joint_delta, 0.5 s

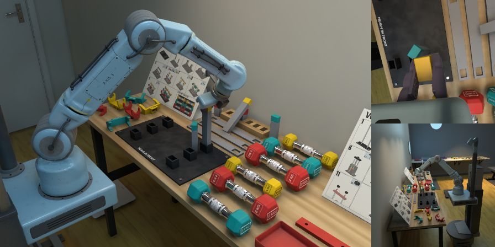R joints 29 40 13 89 6 80 34, 583 -90 188, 0 59 -81, 100 0 0, 19. Torso joints 510. Base. Camera -183 -962 745, 53 70 -47, 79 -61 -2

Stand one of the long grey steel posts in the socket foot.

R498518498510514471495481
